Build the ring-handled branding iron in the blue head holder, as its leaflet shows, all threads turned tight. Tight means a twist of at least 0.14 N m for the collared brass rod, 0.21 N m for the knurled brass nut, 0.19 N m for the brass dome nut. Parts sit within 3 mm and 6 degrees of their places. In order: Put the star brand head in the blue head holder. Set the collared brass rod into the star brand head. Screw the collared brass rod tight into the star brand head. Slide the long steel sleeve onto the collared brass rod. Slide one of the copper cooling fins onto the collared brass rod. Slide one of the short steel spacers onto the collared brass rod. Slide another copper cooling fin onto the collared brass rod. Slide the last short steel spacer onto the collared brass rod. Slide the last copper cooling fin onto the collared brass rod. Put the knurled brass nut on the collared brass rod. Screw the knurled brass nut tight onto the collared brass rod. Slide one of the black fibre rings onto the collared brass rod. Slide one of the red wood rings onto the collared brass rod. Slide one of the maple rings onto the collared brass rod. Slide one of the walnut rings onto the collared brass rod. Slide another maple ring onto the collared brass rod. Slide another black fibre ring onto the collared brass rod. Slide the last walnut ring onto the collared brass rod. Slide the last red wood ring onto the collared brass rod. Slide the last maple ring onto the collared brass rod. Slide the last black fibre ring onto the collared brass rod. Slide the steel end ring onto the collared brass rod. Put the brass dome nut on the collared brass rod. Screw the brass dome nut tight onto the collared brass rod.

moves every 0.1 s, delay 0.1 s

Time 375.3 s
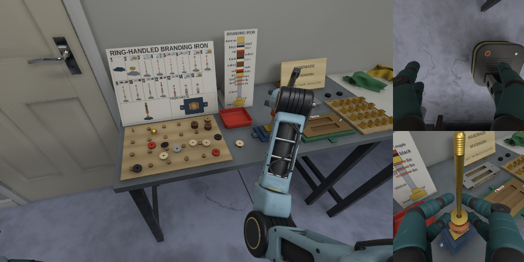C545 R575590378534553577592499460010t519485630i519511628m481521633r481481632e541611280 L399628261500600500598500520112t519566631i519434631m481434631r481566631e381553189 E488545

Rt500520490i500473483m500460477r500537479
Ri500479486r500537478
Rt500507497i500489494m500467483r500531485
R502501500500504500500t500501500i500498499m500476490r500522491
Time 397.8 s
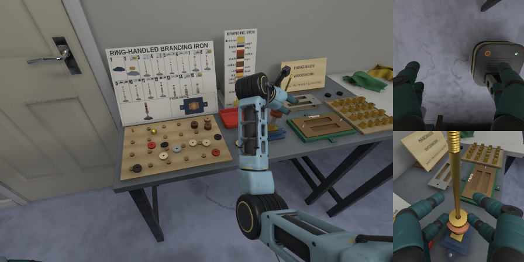C545 R575591377571553547556500417041t519472631i519529631m481520629r481478630e537604288 L399628260500600500598500520112t519566631i519434631m481434631r481566631e381553189 E488545

Rm500501500r500497500
Rm500502501r500496500
Rm500503501r500496500
Rm500504501r500496500
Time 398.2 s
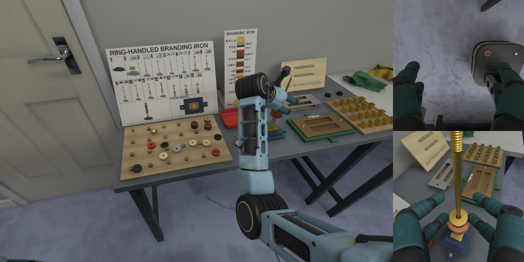C545 R575591377571553547556500417041t519472631i519529631m481522630r481475631e537604288 L399628260500600500598500520112t519566631i519434631m481434631r481566631e381553189 E488545

Rm500505501
hold
hold
R492498493t500503499i500495499m500496499r500504499
